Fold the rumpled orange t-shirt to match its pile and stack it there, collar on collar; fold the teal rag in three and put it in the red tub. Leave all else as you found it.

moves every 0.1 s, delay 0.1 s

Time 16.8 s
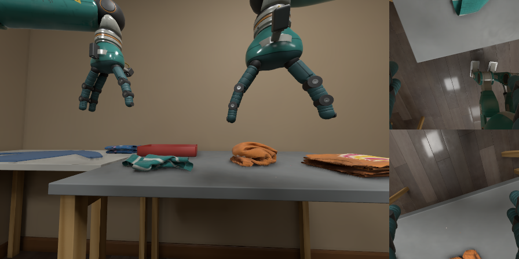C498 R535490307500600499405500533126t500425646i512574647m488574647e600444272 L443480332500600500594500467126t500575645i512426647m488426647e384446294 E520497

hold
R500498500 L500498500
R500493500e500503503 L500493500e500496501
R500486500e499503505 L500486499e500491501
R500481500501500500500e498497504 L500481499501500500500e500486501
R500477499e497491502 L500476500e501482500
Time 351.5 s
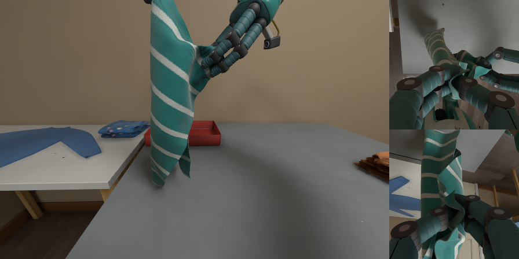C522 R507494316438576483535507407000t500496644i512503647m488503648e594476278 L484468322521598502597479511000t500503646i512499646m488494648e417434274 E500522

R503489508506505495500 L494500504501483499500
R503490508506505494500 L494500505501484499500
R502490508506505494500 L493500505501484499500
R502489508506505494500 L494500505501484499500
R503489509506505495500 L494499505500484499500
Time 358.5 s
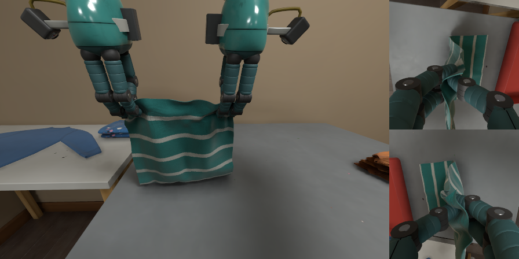C522 R514515307499597525504525403000t500496644i512503647m488502648e589463281 L471515305499597525495475597000t500501644i512496648m488499646e403438269 E500522

R501522476496500500500 L502522477496500500500
R501523477496500500500 L501523477496500500500
R500523478496500500500 L501523478496500500500
R500523477495500500500 L501523477495500500500
R501523477495500499500 L501523477495500499500
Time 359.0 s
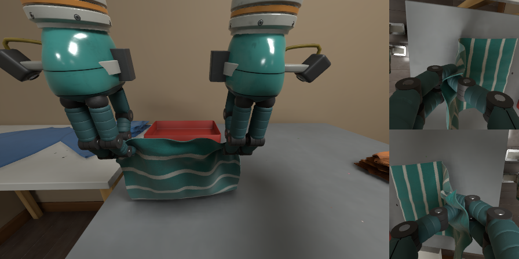C522 R515527294499598518505518402000t500496644i512503647m488502648e590470280 L472527293499598519495481598000t500501644i512496648m488499646e403442271 E500522

R501522478495500499500 L501522479495500499500
R501519482496500500500 L501519482496500500500
R501513488497500500500 L501513488497500500500m500524485e505504504
R500507493 L501507494e503501502
hold
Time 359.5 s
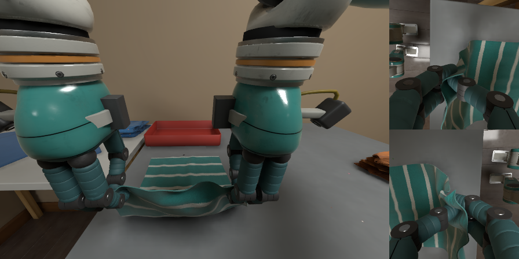C522 R515538284499599510505510401000t500496644i512503647m488502648e591476280 L473538282500599511495489599000t500501644i512496648m488499646e405448274 E500522

hold
R500500501
L500500500
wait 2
R500503504497500500500 L499503503497500500500
R501506508494500500500 L499506506494500500500
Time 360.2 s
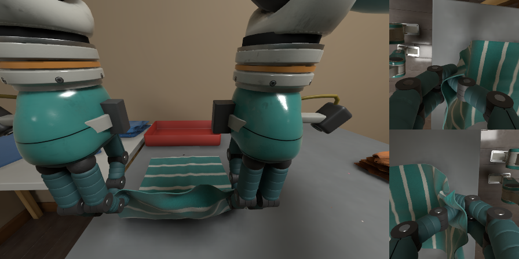C522 R515538283499600510505510401000t500496644i512503647m488502648e590477280 L473538282500599510495490599000t500501644i512496648m488499646e405448274 E500522

R501510512490500500500 L500509511490500500500
R500512515488500499500 L500511514488501499500
R500513517488500499500 L500512516487501499500
R500512518488500500500 L499512517487500499500
R500512518488500500500 L499511518488500499500
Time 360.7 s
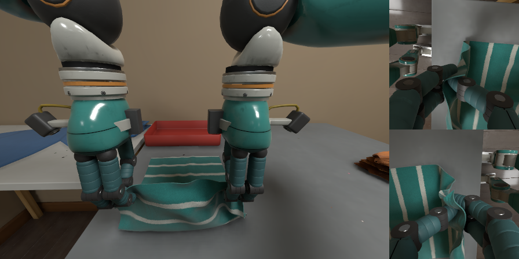C522 R515544291500599490505490401000t500496644i512503647m488502648e588481281 L472544288500599490495510599000t500501644i512496648m488499646e406456277 E500522

R500512518489500499500 L499511518489500499500
R499513518489499499500 L499512518489500499500
R499513517488500499500 L499513518488500499500
R499514516488500499500 L500514517488500500500
R500515516489500500500 L500515515489500500500
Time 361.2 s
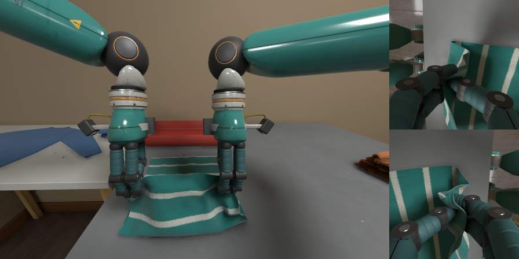C522 R515550299502595470505470405000t500496645i512503647m488502647e580486282 L472550297502595470496530595000t500500644i512496648m488499646e411464280 E500522

R500516515490500500500 L500516514490500499500
R500517513490500499500 L499517514489500499500
R499518512489500499500 L499517513489500499500
R500518512489500499500 L500517512489500500500
R500515510491500499500 L500515510491500500500
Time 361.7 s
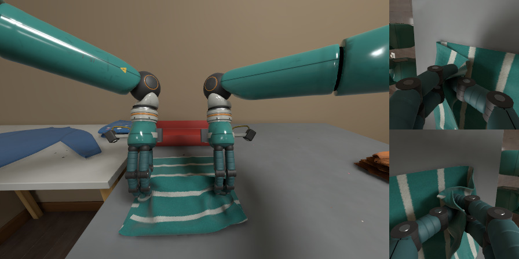C522 R514559306502587450505450414000t500496645i512503647m488501647e565492284 L471559304503587450496550587000t500500644i512496647m488499646e422477284 E500522

R500510507494500499500 L500511506494500500500
R500505503497500500500 L499505503497500500500
hold
hold
hold
